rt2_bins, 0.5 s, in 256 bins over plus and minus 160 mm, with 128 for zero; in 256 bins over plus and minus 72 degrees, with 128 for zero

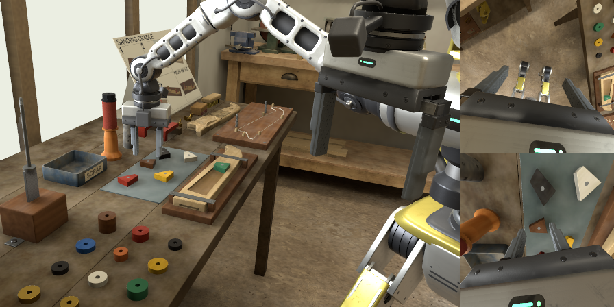R 346 -614 43, 0 0 -100, -78 63 0, 48. L 401 43 277, 0 0 -100, 0 -100 0, 110. Camera 752 280 439, -55 -74 -37, -82 57 7

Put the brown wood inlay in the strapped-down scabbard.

0 127 127 111 128 128 128 144 128 128 128 128 128 128 0
